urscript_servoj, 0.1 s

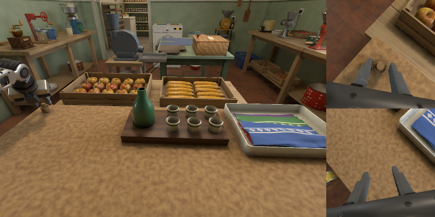R joints 92 78 -72 117 113 -86 -31, 376 -265 934, 12 40 -91, 95 -30 0, 46. L joints 77 66 -72 51 68 -62 27, 541 657 824, 41 34 -85, 64 -77 0, 35. Torso joints 271. Base. Head 15 33. Camera 126 23 1164, 81 22 -54, 26 -97 0
servoj([1.6110, 1.3675, -1.2637, 2.0406, 1.9703, -1.5053, -0.5391]) # right
rq_move(148) # right
servoj([1.3383, 1.1548, -1.2571, 0.8871, 1.1914, -1.0822, 0.4691]) # left
rq_move(174) # left
set_torso([0.271])
set_base([0.000, 0.000, 0.0000])
set_head([0.2628, 0.5753])

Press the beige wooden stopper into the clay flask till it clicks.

servoj([1.3323, 1.1332, -1.2543, 0.8432, 1.1964, -1.0649, 0.4472]) # left
set_base([0.000, 0.000, 0.0001])
